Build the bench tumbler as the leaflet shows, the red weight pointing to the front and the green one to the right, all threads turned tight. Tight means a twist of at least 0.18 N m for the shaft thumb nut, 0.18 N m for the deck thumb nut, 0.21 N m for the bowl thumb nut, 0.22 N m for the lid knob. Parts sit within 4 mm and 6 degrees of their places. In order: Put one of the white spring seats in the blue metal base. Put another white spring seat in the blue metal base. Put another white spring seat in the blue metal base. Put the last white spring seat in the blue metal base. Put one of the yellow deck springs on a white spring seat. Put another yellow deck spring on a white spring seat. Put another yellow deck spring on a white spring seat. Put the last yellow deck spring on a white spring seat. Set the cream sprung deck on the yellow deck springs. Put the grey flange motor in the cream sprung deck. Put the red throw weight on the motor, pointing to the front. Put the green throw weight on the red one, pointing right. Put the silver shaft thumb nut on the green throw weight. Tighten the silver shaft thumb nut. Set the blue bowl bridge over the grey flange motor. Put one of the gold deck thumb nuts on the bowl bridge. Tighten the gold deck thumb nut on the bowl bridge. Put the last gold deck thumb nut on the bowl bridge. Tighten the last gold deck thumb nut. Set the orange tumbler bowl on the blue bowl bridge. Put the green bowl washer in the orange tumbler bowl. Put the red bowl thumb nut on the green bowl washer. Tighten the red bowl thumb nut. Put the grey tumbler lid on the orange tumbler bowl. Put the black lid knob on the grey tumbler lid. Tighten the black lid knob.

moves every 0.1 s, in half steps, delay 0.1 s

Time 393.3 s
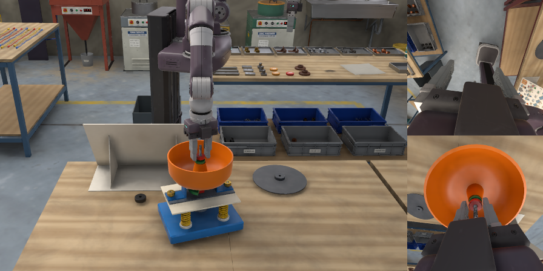C526 R501661539499600499413499450037e500556590 L609607764501600500478500402094e551512759

R497496502500384500500
R498498504500384500500
R499498503500384500500
R499498503500384500500
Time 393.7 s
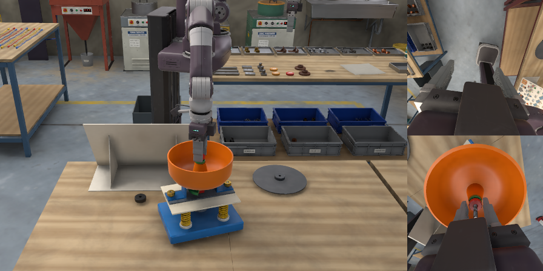C526 R501661539499600500485500401037e500556590 L609607764501600500478500402094e551512759

R499498503500384500500
R498496501499384498500
R498496501499384498500
R499498503498384501500
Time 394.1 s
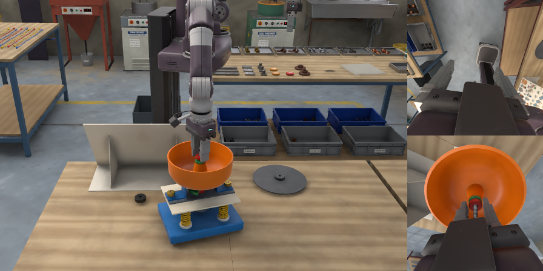C526 R501661539500600500568500426037e500556590 L609607764501600500478500402094e551512759

R499498503498392501464
R499498503500434500500
R499498503500478500500
hold
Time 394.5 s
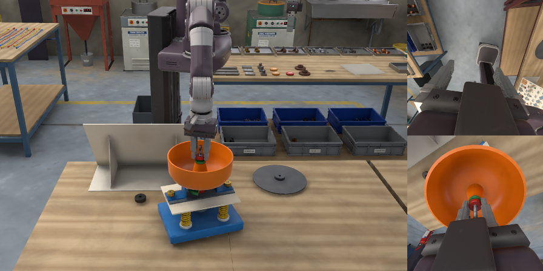C526 R501661539499600499598501480029e501556590 L609607764501600500478500402094e551512759

hold
hold
R498498504500550500500
R498498504500600500500
R499498503500614500500
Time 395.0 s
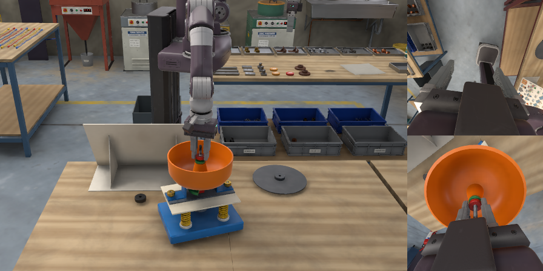C526 R501661539499600499594501466029e501556590 L609607764501600500478500402094e551512759

R499498503500616500500
R498498504500616500500
R498498504500616500500
R498498504500616500500
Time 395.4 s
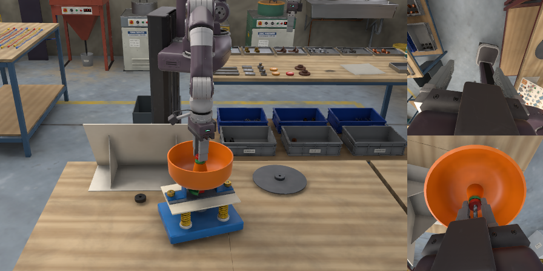C526 R501661539499600499533500405029e501556590 L609607764501600500478500402094e551512759

R498498504500616500500
R498498504500616500500
R498498504500616500500
R498498504500618500500
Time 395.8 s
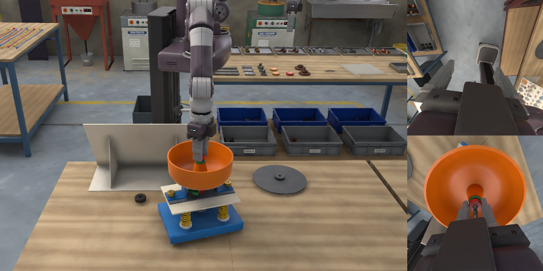C526 R501661539499600500447499415029e500556590 L609607764501600500478500402094e551512759

R498498504500618500500
R498498504500616500500
R498498504501614502500
R498498504501616502500
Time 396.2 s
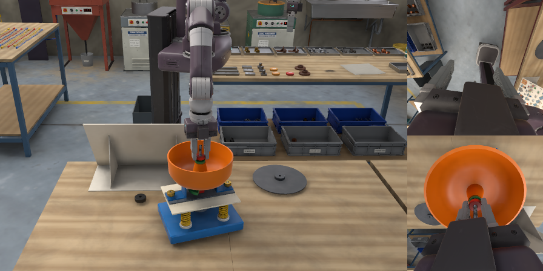C526 R501661539500600500401500490029e500557590 L609607764501600500478500402094e551512759

R498498504500618500500
R498498504500616500500
R498498504501616502500
R498498504501616502500
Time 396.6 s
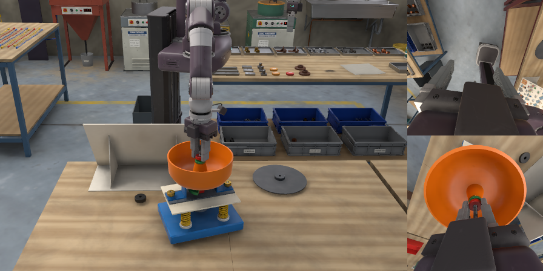C526 R501661539500600500430500571029e500557590 L609607764501600500478500402094e551512759

R499498503500616500500
R499498503500616500500
R499498503500616500500
R499498503501616502500
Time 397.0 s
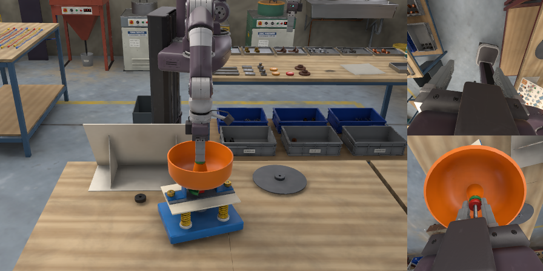C526 R501661539500600499512501599029e500557590 L609607764501600500478500402094e551512759

R499498503501616502500
R499498503500616500500
R499498503500608500510
R499498503500566500507
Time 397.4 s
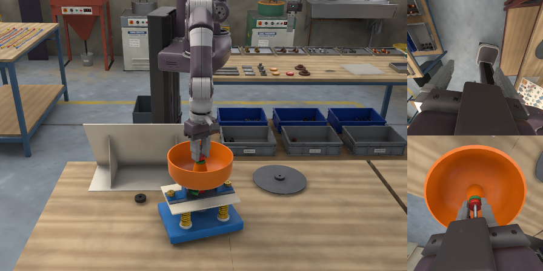C526 R501661539500600500585501553029e500557590 L609607764501600500478500402094e551512759

R499498503500522500500
hold
hold
hold
R497496502499450498500
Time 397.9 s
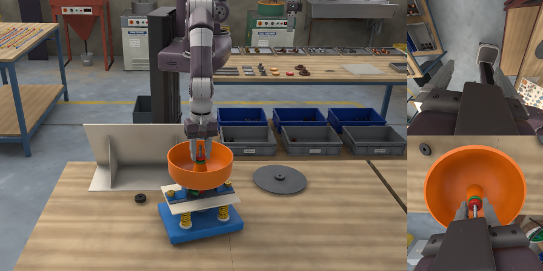C526 R501661539500600500597501526036e500557590 L609607764501600500478500402094e551512759

R497496502499400498500
R499498503500386500500
R499498503500384500500
R499498503500384500500
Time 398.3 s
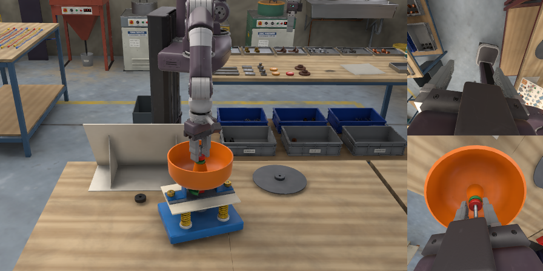C526 R501661539500600500565500576036e500557590 L609607764501600500478500402094e551512759

R499496503499384498500
R499496503499384498500
R497498502500384500500
R499498503500384500500
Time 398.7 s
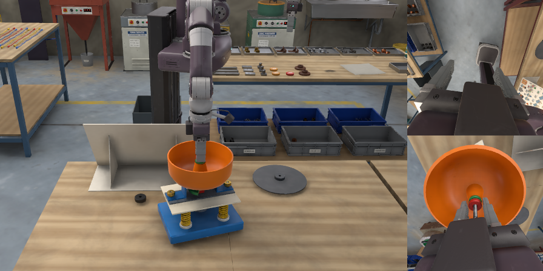C526 R501661539500600500482500598036e500557591 L609607764501600500478500402094e551512759

R499498503500382500500
R499498503500384500500
R499498503500384500500
R499498503500384500500
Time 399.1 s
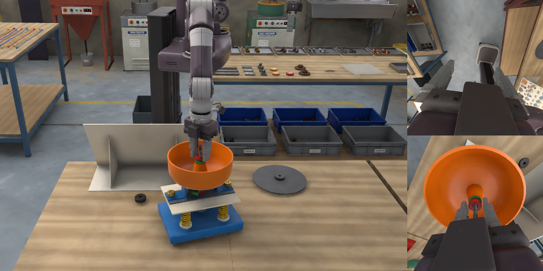C526 R501661539499600500412499547036e500557591 L609607764501600500478500402094e551512759

R498498504500384500500
R497498502500384500500
R498498501500384500500
R499498503500384500500
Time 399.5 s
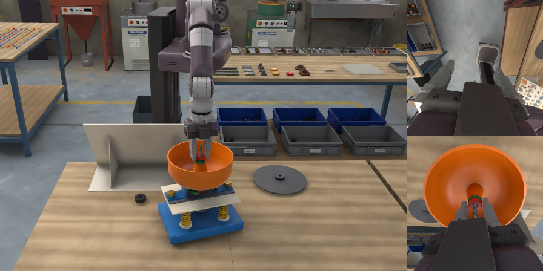C526 R501661539499600499408499460036e500557591 L609607764501600500478500402094e551512759

R499498503500384500500
R499498503500382500500
R499498503500384500500
R498496501500386500500
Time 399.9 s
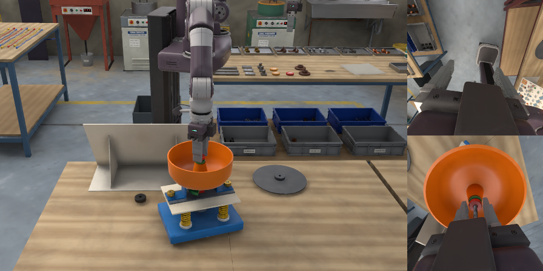C526 R501661539499600499474499403036e500557591 L609607764501600500478500402094e551512759

R498496501500384500500e500494496 Le500502500
R498498504500384500500
R498498504500384500500
R499496503499384498500
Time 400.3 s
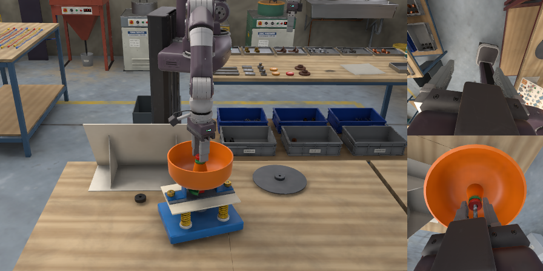C526 R501661539499600499559500419036e501557590 L609607764501600500478500402094e551512759

R499496503499392498464
R499498503500432500500
hold
hold
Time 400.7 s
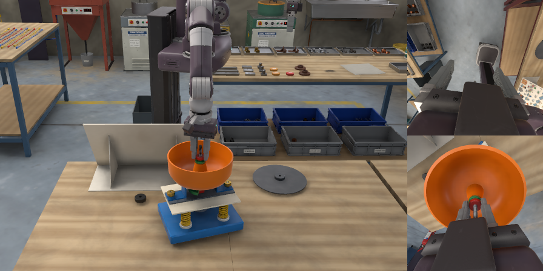C526 R501661539500600499598500480029e500556590 L609607764501600500478500402094e551512759

hold
hold
R498498504500550500500
R498498504500600500500
R498498504500614500500
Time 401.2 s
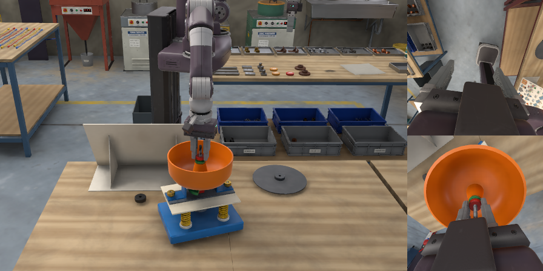C526 R501661539500600499594500466029e500556590 L609607764501600500478500402094e551512759

R498498504500614500500
R498498504500616500500
R498498504500618500500
R498498504500616500500
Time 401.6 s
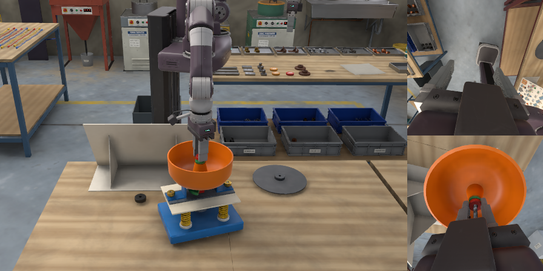C526 R501661539500600499533499405029e500556590 L609607764501600500478500402094e551512759

R498498504500616500500
R498498504500616500500
R498498504500616500500
R498498504500616500500
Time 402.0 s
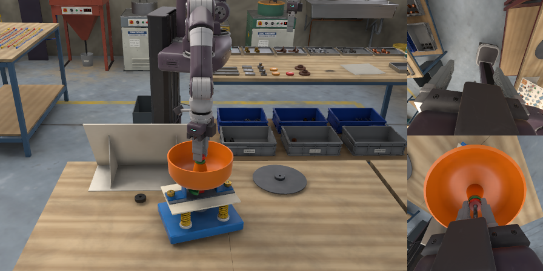C526 R501661539499600499447499416029e500556590 L609607764501600500478500402094e551512759

R498498504500616500500
R498498504500616500500
R498498504500616500500
R498498504500618500500
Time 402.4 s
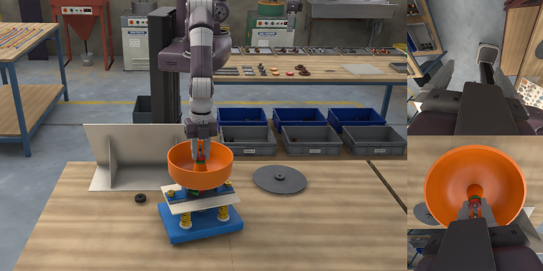C526 R501661539499600499401499489029e500557590 L609607764501600500478500402094e551512759

R498498504500616500500
R498498504500616500500
R498498504500616500500
R498498504500616500500
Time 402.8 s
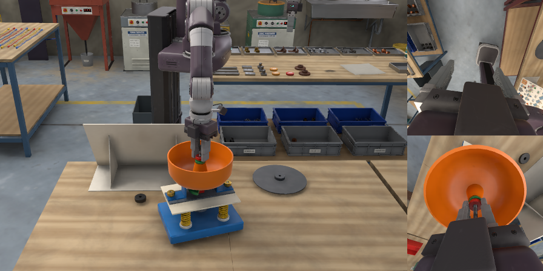C526 R501661539499600499430500571029e500557590 L609607764501600500478500402094e551512759

R499498503500618500500
R499498503500616500500
R498498504500616500500
R498498504500616500500
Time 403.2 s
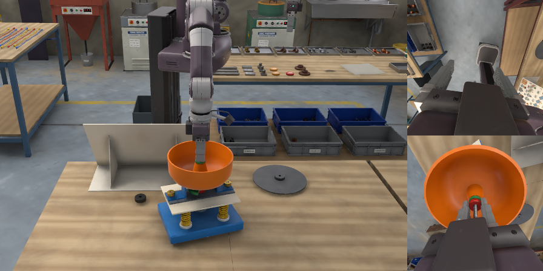C526 R501661539499600499512501599029e500557590 L609607764501600500478500402094e551512759

R499498503500616500500
R499498503500616500500
R498498504500608500510
R498498504500566500508
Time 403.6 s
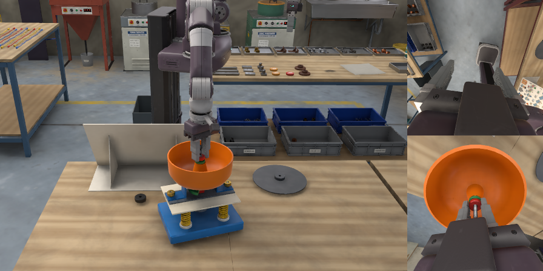C526 R501661539500600499585501553029e500557590 L609607764501600500478500402094e551512759

R499498503500524500500
hold
hold
hold
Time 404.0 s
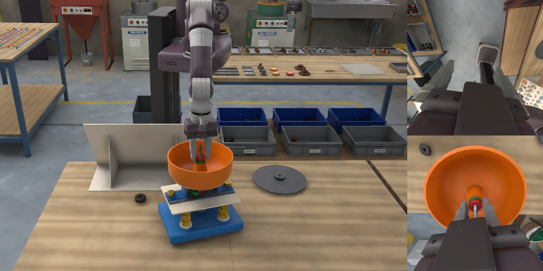C526 R501661539500600500597501525037e500557590 L609607764501600500478500402094e551512759

R498498501500452500500
R498498501500406500500
R499498503499392498500
R499496503499390498500
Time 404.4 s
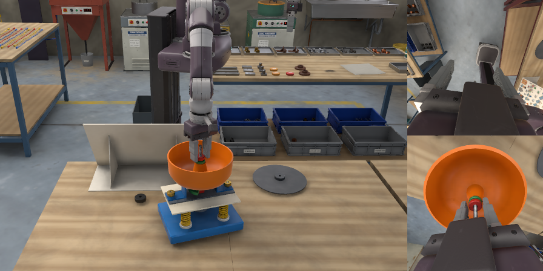C526 R501662539499600500575501566037e500557590 L609607764501600500478500402094e551512759

R498496504500390500500
R498498504500390500500
R499498503500390500500
R498498501500392500500
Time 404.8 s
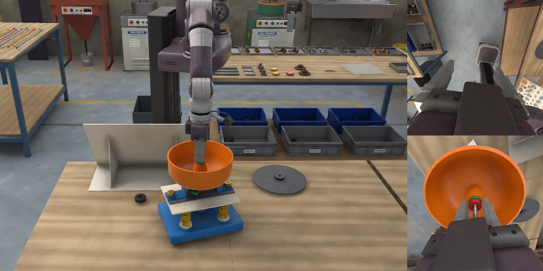C526 R501661539499600500501500600037e500557591 L609607764501600500478500402094e551512759

R498498501500392500500
R499498503500392500500
R499498503500392500500
R498498504502390499500
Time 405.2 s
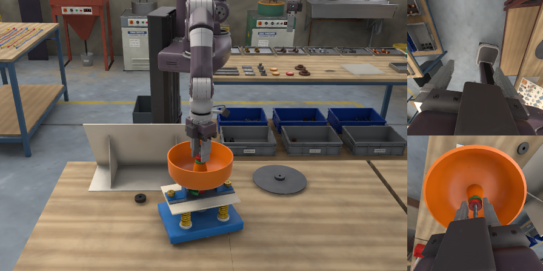C526 R501661539499600499426500568037e501557591 L609607764501600500478500402094e551512759

R499498503502390499500
R499498503500390500500
R499498503500392500500
R499496503500392500500
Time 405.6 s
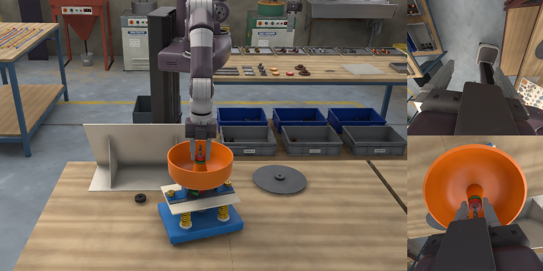C526 R501662539499600500401499489037e501558590 L609607764501600500478500402094e551512759

R498496504500392500500e500494496 Le498500501
R498498504500390500500
R498498501499390498500
R499498503500392500500
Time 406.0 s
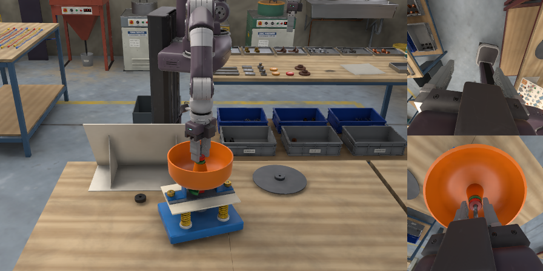C526 R501661539499600499442499418037e501557590 L609607764501600500478500402094e551512759

R499498503500392500500
R499498503500400500464
R498498504500438500500
R499498503500478500500
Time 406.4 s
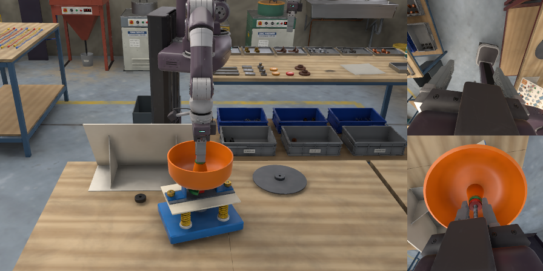C526 R501661539499600499514499401029e501557590 L609607764501600500478500402094e551513759

hold
hold
hold
R498498504500548500500
R498498504500596500500
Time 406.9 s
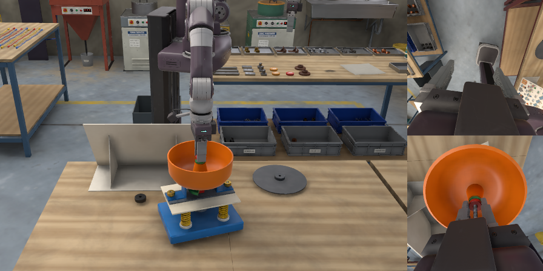C526 R501661539499600499518499402029e501557590 L609607764501600500478500402094e551513759

R498498504500612500500
R498498504500614500500
R498498504500612500500
R499498503500612500500
